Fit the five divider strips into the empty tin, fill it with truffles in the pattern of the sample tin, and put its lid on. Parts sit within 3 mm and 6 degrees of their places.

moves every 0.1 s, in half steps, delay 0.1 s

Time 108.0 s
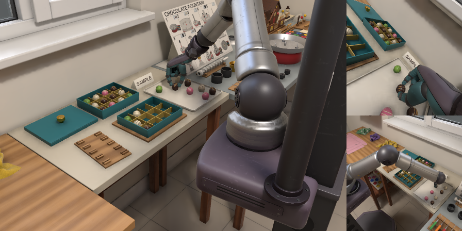C531 R503656574498600495405500530009t515530625i515565626m507544568r490541561l479540555e550551504

R499448496
R490438477500496500500
R478438444500490500500
R463454408498484501500
R452474383500480500500e491436452
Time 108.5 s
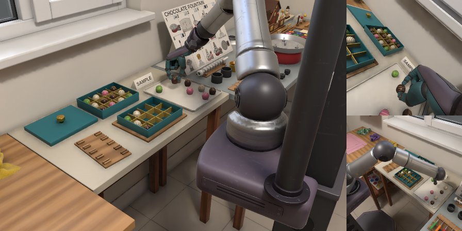C531 R502647572499600495404500528009t515530625i515565626m507544566r490541560l478541554e549544500

R447490370500478500500e490444453
R444498365500476500500e488450454
R444500362500476500500
R444500362500476500500
R444500362500476500500
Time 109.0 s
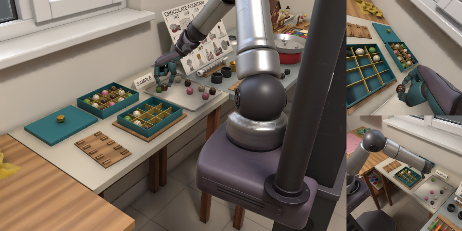C531 R491644546499600495401500513009t515530625i515565626m507544566r490541560l478541554e548533491

R444500362500476500500
R448504367498476501500
R451514374498478501500
R461534402498482501500
R477556440
